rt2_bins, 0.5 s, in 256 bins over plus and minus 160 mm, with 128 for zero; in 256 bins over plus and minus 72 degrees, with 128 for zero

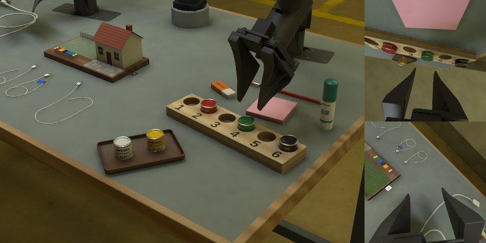R 304 -306 909, 70 13 -70, 57 -69 44, 75. L 440 357 873, 73 -22 -65, 28 96 -1, 43. Camera 1257 674 1367, -74 -42 -53, -48 88 -2

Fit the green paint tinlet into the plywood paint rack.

0 128 128 128 128 128 128 0 107 134 168 128 128 128 110
